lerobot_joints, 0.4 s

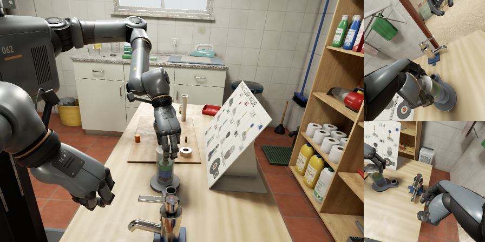R joints 60 121 -81 129 -75 33 -148, 409 -279 190, -16 36 -92, 97 -12 -21, 22, tips 17 28 124, 25 66 125, 6 66 125, -13 40 67. L joints 84 57 -98 119 59 -32 34, 519 -12 131, 5 2 -100, -48 88 -1, 50, tips 17 -15 123, 27 -81 125, 6 -81 124, -14 -43 56. Torso joints 668. Base. Camera 601 -622 520, -5 91 -42, 100 8 5
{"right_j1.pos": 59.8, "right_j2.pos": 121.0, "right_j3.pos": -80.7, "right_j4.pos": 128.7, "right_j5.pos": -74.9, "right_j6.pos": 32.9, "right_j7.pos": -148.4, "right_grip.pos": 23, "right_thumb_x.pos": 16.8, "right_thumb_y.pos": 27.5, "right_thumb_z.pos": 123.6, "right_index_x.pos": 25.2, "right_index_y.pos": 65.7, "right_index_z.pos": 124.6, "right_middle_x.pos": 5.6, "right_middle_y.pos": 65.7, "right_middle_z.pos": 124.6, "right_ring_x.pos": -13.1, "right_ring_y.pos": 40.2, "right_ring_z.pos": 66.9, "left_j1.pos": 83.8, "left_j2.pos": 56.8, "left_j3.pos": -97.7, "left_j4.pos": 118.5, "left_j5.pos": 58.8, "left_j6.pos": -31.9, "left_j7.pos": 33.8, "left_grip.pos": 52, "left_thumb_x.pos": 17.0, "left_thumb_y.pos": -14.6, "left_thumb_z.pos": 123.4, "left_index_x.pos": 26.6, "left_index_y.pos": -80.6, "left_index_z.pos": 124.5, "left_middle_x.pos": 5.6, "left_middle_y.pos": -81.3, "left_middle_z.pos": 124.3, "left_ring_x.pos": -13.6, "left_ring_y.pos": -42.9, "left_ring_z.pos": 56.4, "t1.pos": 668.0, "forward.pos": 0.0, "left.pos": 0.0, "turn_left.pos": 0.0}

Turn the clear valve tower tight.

{"right_j1.pos": 59.8, "right_j2.pos": 120.6, "right_j3.pos": -80.4, "right_j4.pos": 128.4, "right_j5.pos": -75.2, "right_j6.pos": 33.1, "right_j7.pos": -147.9, "right_grip.pos": 23, "right_thumb_x.pos": 16.8, "right_thumb_y.pos": 27.8, "right_thumb_z.pos": 124.0, "right_index_x.pos": 25.6, "right_index_y.pos": 66.6, "right_index_z.pos": 124.7, "right_middle_x.pos": 5.6, "right_middle_y.pos": 66.2, "right_middle_z.pos": 125.1, "right_ring_x.pos": -13.3, "right_ring_y.pos": 40.2, "right_ring_z.pos": 67.0, "left_j1.pos": 87.1, "left_j2.pos": 53.5, "left_j3.pos": -94.4, "left_j4.pos": 108.5, "left_j5.pos": 106.1, "left_j6.pos": -33.1, "left_j7.pos": -27.5, "left_grip.pos": 36, "left_thumb_x.pos": 19.4, "left_thumb_y.pos": -41.7, "left_thumb_z.pos": 117.4, "left_index_x.pos": 25.7, "left_index_y.pos": -66.9, "left_index_z.pos": 122.6, "left_middle_x.pos": 5.6, "left_middle_y.pos": -67.4, "left_middle_z.pos": 121.3, "left_ring_x.pos": -13.4, "left_ring_y.pos": -43.0, "left_ring_z.pos": 56.4, "t1.pos": 667.5, "forward.pos": -0.1, "left.pos": 0.0, "turn_left.pos": 0.0}
